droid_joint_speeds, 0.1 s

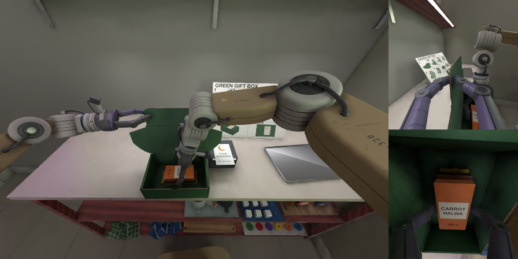R joints 102 -2 -108 81 -58 13 1, 405 20 856, 2 26 -97, -100 8 0, 70, tips 0 -44 146, 0 43 147. L joints 62 44 -49 85 -39 42 149, 493 114 1074, 13 -99 0, -99 -13 1, 1, tips 0 7 147, 0 -11 147. Torso joints 444. Base. Head -6 40. Camera 112 -7 1322, 76 -8 -65, -11 -99 0

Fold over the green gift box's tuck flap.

[0.23, 0.08, 0.17, 0.17, -0.16, 0.13, 0.11, 0.44, 0.000, 0.000, 0.000, 0.000, 0.000, 0.000, 0.00, 0.00, 0.00, 0.01, 0.00, 0.00, 0.00, 1.00, 0.000, -0.048, -0.017, 0.000, 0.070, -0.026, 0.000, 0.000, 0.000, 0.00, 0.00, 0.00]
